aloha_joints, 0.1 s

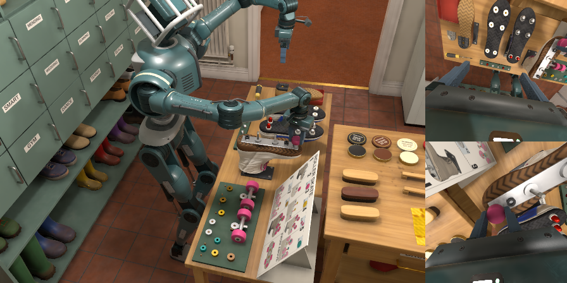R joints 91 13 -101 62 -84 81 157, 570 -71 215, 0 0 -100, -95 32 0, 36. L joints 122 43 -104 91 113 -98 47, 472 223 434, 0 0 -100, 0 -100 0, 110. Torso joints 462. Base. Camera 624 -1265 1257, -24 71 -66, 96 27 -7
[2.131, 0.747, -1.811, 1.582, 1.978, -1.716, 0.816, 1.00, 1.585, 0.223, -1.762, 1.074, -1.470, 1.410, 2.736, 0.33, 0.462, 0.000, 0.000, 0.000]

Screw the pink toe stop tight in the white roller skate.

[2.131, 0.745, -1.811, 1.581, 1.978, -1.716, 0.816, 1.00, 1.585, 0.226, -1.765, 1.077, -1.469, 1.408, 2.841, 0.29, 0.462, 0.000, 0.000, 0.000]
